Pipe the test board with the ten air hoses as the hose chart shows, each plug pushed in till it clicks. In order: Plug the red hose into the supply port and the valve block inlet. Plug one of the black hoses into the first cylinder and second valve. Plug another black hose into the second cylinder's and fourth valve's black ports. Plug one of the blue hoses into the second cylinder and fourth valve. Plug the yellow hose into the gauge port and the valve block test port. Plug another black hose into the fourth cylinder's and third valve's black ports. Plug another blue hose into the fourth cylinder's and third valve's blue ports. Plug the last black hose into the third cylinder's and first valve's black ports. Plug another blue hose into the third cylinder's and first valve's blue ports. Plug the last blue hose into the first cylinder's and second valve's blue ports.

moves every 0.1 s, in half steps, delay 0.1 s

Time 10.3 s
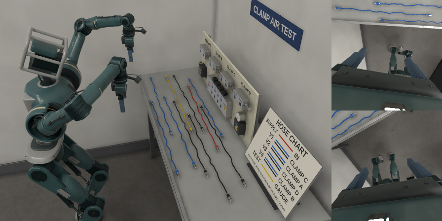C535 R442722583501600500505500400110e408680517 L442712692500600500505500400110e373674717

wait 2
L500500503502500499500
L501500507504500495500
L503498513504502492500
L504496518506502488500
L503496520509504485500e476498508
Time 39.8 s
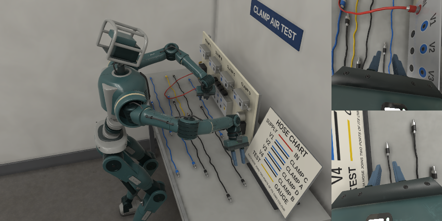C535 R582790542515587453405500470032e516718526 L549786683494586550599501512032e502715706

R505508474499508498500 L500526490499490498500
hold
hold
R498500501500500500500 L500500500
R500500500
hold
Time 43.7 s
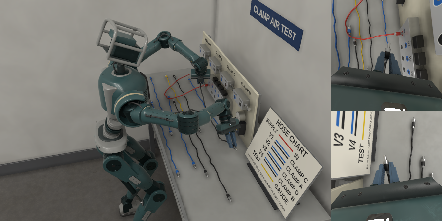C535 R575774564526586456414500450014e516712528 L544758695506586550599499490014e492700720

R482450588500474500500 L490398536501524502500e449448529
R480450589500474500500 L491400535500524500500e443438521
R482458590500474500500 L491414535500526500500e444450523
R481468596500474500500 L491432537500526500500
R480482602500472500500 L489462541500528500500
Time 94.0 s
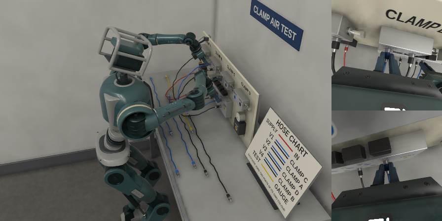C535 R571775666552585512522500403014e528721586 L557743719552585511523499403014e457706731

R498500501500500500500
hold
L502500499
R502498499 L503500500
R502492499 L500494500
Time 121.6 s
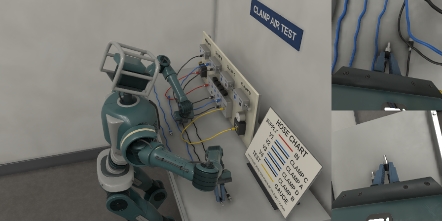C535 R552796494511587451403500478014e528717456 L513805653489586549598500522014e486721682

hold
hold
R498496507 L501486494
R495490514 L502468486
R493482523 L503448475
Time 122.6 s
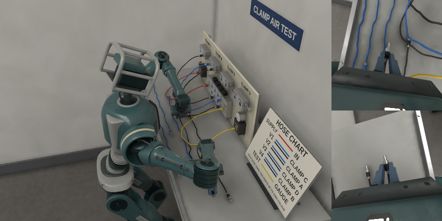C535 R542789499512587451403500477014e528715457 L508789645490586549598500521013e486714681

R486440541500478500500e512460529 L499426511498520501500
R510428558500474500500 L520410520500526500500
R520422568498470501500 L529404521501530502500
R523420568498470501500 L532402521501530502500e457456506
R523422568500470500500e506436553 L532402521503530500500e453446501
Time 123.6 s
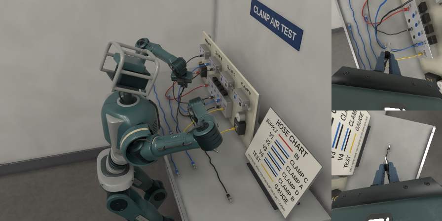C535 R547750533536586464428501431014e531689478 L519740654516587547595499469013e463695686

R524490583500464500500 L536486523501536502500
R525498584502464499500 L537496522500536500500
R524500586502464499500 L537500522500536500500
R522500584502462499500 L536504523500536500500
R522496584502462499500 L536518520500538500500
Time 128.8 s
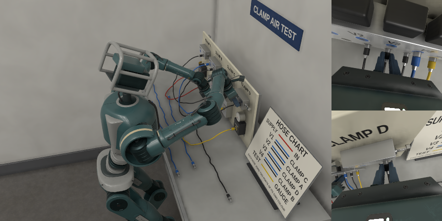C535 R585742604549587511522499402014e539698526 L566788679549587511523499403013e470719690

L514498502
L517498502
hold
hold
R506502501 L506500501
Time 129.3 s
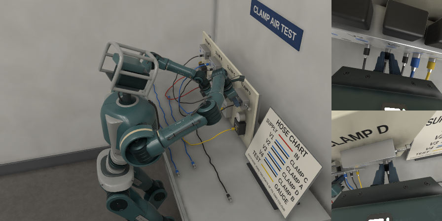C535 R585742604549587511522499403014e539698526 L566787679545589510524499403013e472719689

R496502498 L496500498
R494502499 L493498498
hold
L496498498498502501500
hold
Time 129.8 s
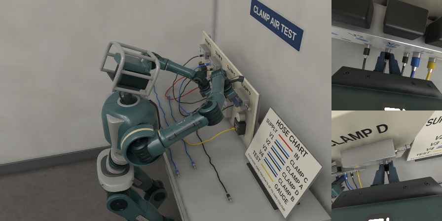C535 R585742604550586512522500403014e539697525 L566787679547588511524499403013e470719690

hold
R494502499498500501515 L496498498500500500515
hold
R497498500
L500500500
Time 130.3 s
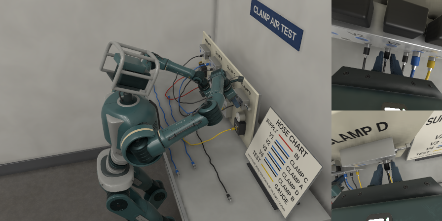C535 R584742604550586511522500403028e539697525 L565787679547588510523499403024e470719690

hold
R502500499
R503498500 L501498502
R500490500 L500490500e503486498
R492478499 L493478498e491486502
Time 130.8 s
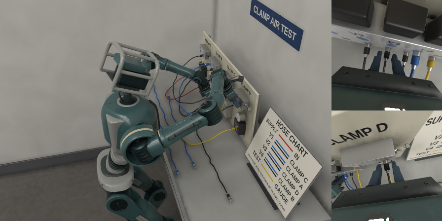C535 R584742604550586511522500403029e539697525 L566787679547588510523499403028e470719690

R478460494 L478460494
R464450493500500500503 L462448494500498500504
R455458487500506500500 L454446493501492502500
R451478480500514500500 L451450493501486502500
R456510476500522500500 L456460496500478500500
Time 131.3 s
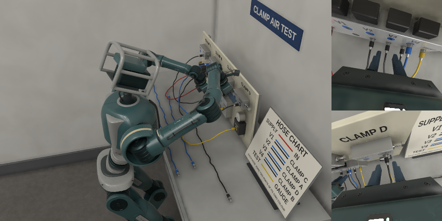C535 R577732602550586510521500402032e537691523 L558776678546588511525499403032e462715692

R462534474500530500500 L460468501500470500500
R463538473500534500500 L464474503500466500500
R464532470498534501500 L466474501502466499500
R462524471500534503500 L462474500502466499500
R462518471501536502500 L462472500501464502500
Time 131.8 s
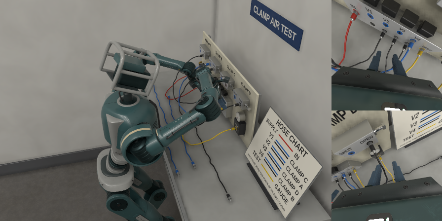C535 R566738595552586497494500400032e536689522 L547767677542588524550499414032e455714693

R462516471500536500500 L463474501501464502500
R462514471500536500500 L463474501500464500500e498484497
R461514472498536501500 L460474501500464500500
R461514472498536501500 L460472498500464500500
R461514472500536500500e492490509 L460474498501464502500
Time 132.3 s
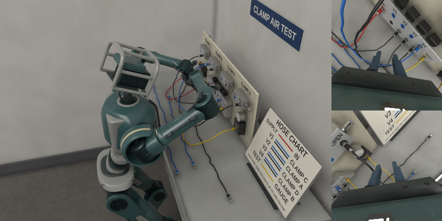C535 R555743587547586480460500408032e535688523 L536760677532587537577499436032e453711693

R461516472500536500500e486480508 L462474500503466500500
R459520471500536500500e483478508 L460472498502466499500
R461526472500536500500e491488507 L460474498500464500500
R461546472500534503500e502508509 L460474498501464502500
R462570474500534503500 L463474498501466502500
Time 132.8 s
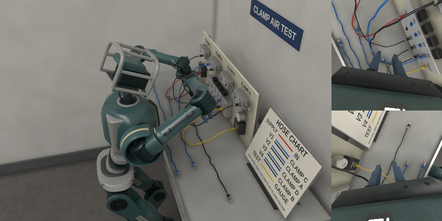C535 R544748579538586466432501427032e532684525 L525752676518587546594500465032e453709692

R460586475500534500500 L463476498500468500500
R460592475500532500500 L463476498500468500500
R460594475501532502500 L463476498500468500500
R460594475501532502500 L465474497503466500500e498482497
R462592477500532500500 L464476495503466500500e494468492
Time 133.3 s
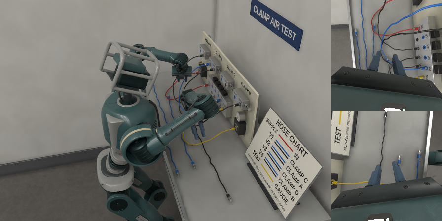C535 R534771572525586456412500452032e536694529 L515745676502587549600500496032e453706692

R463588478500532500500e520560512 L465476497500470500500e489464489
R469570483501526502500 L470482498500476500500e485468491
R480548488501516502500 L479488499500482500500e488474491
R491524495500508500500 L490494500
hold
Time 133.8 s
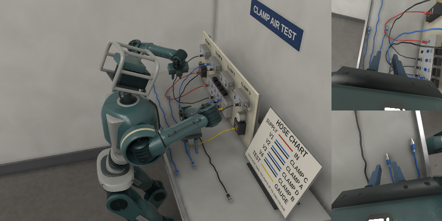C535 R526792567512587452403500476032e540706532 L506740675490587549598499521032e450698690

hold
hold
R501512494500498500500
R503526488500496500500
R503536485500496500500
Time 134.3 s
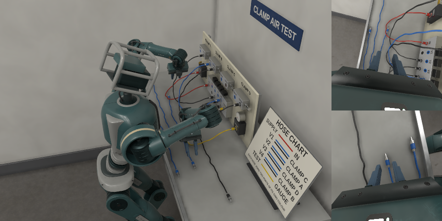C535 R525794566512586451403500476032e540707533 L506740675489587549598500522032e450698689

R505536486500496500500
R503532490
R501528494
R500522497
R499516498
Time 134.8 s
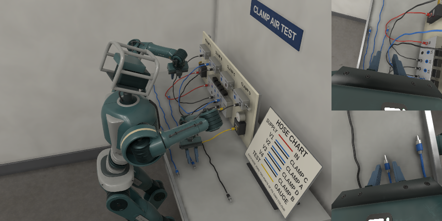C535 R526803563513586451404500474032e541713533 L506740675489587549598500522032e450698689

R500508500
hold
L500500500
R500504500501500502500
hold
R502502499
R502500499501500502469
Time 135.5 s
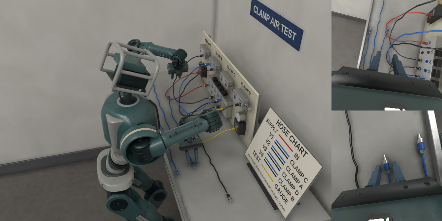C535 R526805563514586452403501474032e541714533 L506740675489587549598500522032e450698689

hold
hold
hold
hold
hold
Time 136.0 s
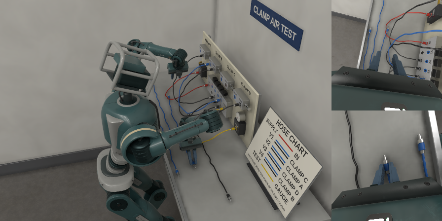C535 R526805563513587452403500474014e541714532 L506740675489587549598500522032e450698689

hold
hold
R500488497
R501474492 L502502499
R504466476 L501512494
R508464458 L500528487
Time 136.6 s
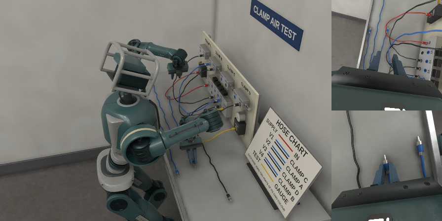C535 R526802562513587452404500474014e541712531 L506740675489587549598500522032e450698689

R514474433 L499552476
R520488411498502501500 L499572466
R521498400e505476415 L499582460
R521498400499502498500 L499586460
R521498403499502498500e497496398 L499586460e548500490
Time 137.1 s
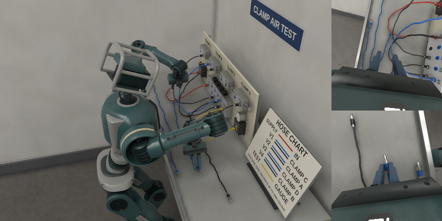C535 R531797542512587452403500474014e543704512 L506755668489587549598500522032e456700689

R519498404500502500500e495524377 L499584460
R519498401e485544360 L499582460
R521498403500502500500e469552357 L498582461
R521498403e455544368 L499584460e563540486
R520498406e442536380 L500582462e563550486
